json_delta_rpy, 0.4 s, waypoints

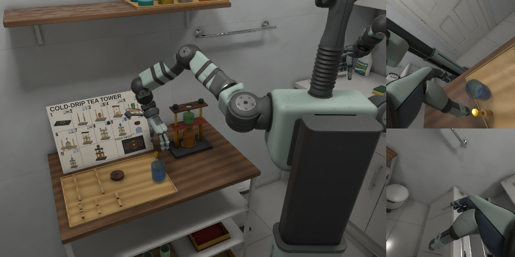R 418 -237 428, 0 0 -100, 100 0 0, 81, tips 13 -10 103, 18 89 104, 3 90 105, -11 90 102. L 266 511 174, -1 1 -100, 74 68 0, 71, tips 13 2 105, 20 -81 106, 5 -81 105, -8 -34 55. Base. Camera -768 360 879, 85 1 -52, 1 -100 0

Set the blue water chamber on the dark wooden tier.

{"right": {"position": {"x": 0.3, "y": 0.2, "z": 0.0}, "rotation": {"roll": 0.0, "pitch": -0.1, "yaw": 0.0}}, "left": {"position": {"x": -23.8, "y": 4.5, "z": -45.4}, "rotation": {"roll": 0.1, "pitch": 0.0, "yaw": 8.4}, "thumb": {"thumb_x": -0.2, "thumb_y": 0.3, "thumb_z": 0.2}, "index": {"index_x": 0.1, "index_y": 0.0, "index_z": 0.0}, "middle": {"middle_x": -0.1, "middle_y": -0.7, "middle_z": -0.1}, "ring": {"ring_x": 0.0, "ring_y": 0.0, "ring_z": 0.1}}}
